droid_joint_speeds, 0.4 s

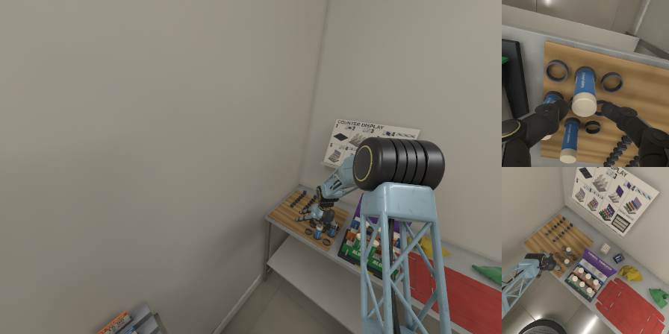R joints 4 35 1 103 -12 28 -60, 787 -67 111, 23 -10 -97, 39 92 0, 42, tips 0 -34 176, 30 124 157, 0 32 178, -30 122 159. Torso joints 493. Base. Camera 30 217 854, 88 14 -46, 16 -99 0

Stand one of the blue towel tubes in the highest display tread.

[-0.01, 0.03, -0.01, 0.00, -0.01, -0.03, 0.01, 0.90, 0.000, 0.019, 0.000, 0.000, 0.000, 0.000, 0.000, -0.019, 0.000, 0.000, 0.000, 0.000, 0.000, 0.000, 0.000, 0.000]
